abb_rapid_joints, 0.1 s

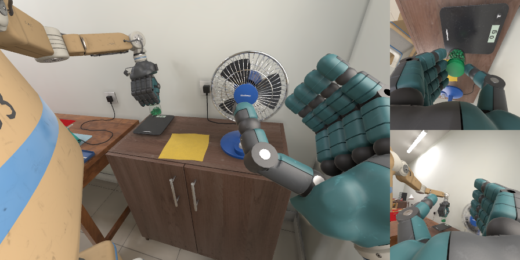R joints 4 9 95 133 -82 -2, 415 -68 382, 2 83 56, 99 -10 11, 90, tips 0 -60 180, 43 56 183, 14 56 183, -14 56 183, -43 56 183. L joints 1 75 75 -91 88 31, 374 639 183, 3 -23 -97, 69 71 -15, 40, tips 0 36 180, 43 -30 183, 14 -30 183, -14 -30 183, -43 -30 183. Torso joints 620. Camera 202 -227 495, 35 78 -52, 89 -45 -9
T_ROB_R: MoveAbsJ [4.3,9.3,94.9,132.8,-82.3,-2.5], vmax, fine, tool0;
T_ROB_R: g_MoveTo 89.8;
T_ROB_R: Set_thumb [0.0,-59.8,180.0];
T_ROB_R: Set_index [42.7,55.8,183.5];
T_ROB_R: Set_middle [14.2,55.8,183.5];
T_ROB_R: Set_ring [-14.2,55.8,183.5];
T_ROB_R: Set_little [-42.7,55.8,183.5];
T_ROB_L: MoveAbsJ [0.8,75.1,74.5,-91.4,88.2,31.3], vmax, fine, tool0;
T_ROB_L: g_MoveTo 39.8;
T_ROB_L: Set_thumb [0.0,35.9,179.9];
T_ROB_L: Set_index [42.7,-29.8,183.4];
T_ROB_L: Set_middle [14.2,-29.8,183.4];
T_ROB_L: Set_ring [-14.2,-29.9,183.4];
T_ROB_L: Set_little [-42.7,-29.7,183.4];
Set_torso [619.7];

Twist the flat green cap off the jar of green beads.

T_ROB_R: MoveAbsJ [4.3,9.3,94.8,132.9,-82.4,-2.6], vmax, fine, tool0;
T_ROB_R: g_MoveTo 90.0;
T_ROB_R: Set_thumb [0.0,-60.1,180.0];
T_ROB_R: Set_index [42.7,56.3,183.5];
T_ROB_R: Set_middle [14.2,56.1,183.5];
T_ROB_R: Set_ring [-14.2,56.3,183.5];
T_ROB_R: Set_little [-42.7,56.3,183.5];
T_ROB_L: MoveAbsJ [2.5,72.0,68.5,-98.1,87.1,25.3], vmax, fine, tool0;
T_ROB_L: g_MoveTo 24.8;
T_ROB_L: Set_thumb [0.0,11.5,172.7];
T_ROB_L: Set_index [42.7,-18.7,180.6];
T_ROB_L: Set_middle [14.2,-16.2,178.7];
T_ROB_L: Set_ring [-14.2,-16.3,178.7];
T_ROB_L: Set_little [-42.7,-18.6,180.6];
